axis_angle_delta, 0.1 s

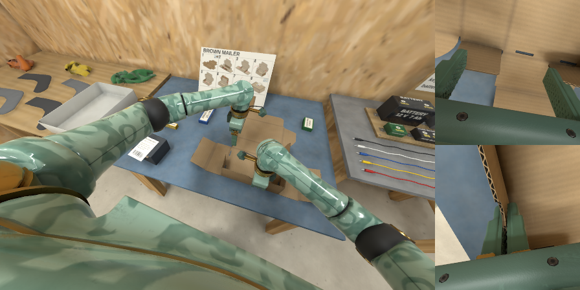R 395 -31 44, 1 1 -100, 100 4 1, 3. L 552 104 107, -1 -3 -100, -100 -4 1, 89. Base. Camera 129 27 599, 55 22 -80, 37 -93 0

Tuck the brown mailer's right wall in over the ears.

right position: -0.1 0.0 -0.4; rotation: 0.53 0.77 -0.35 0.7; gripper: 0.0
left position: 2.9 2.0 -1.5; rotation: 0.96 -0.26 -0.01 1.6
